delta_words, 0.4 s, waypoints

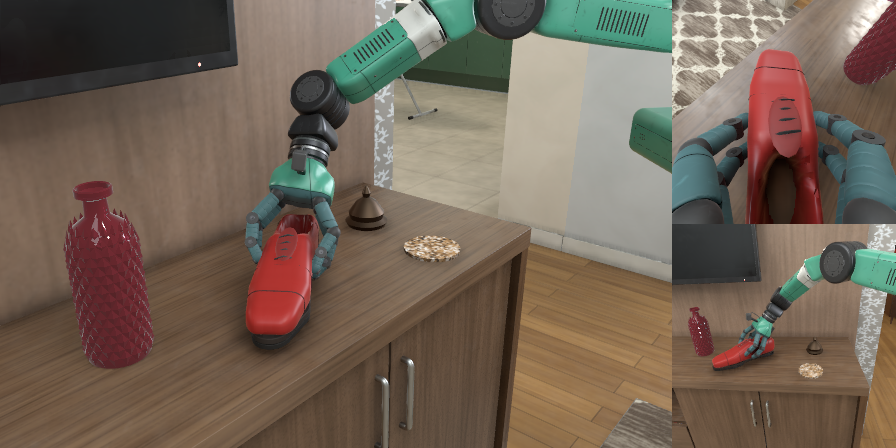R -76 396 813, -19 76 -63, -98 -16 11, 63, tips 18 -42 147, 18 37 146, -18 35 146, -18 -41 147. Camera 1231, -1 39 92, 100 2 0

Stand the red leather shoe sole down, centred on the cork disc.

R right 38 up 59 away 27 cw 6 close 15t500518497i500473493m500474493r500533492
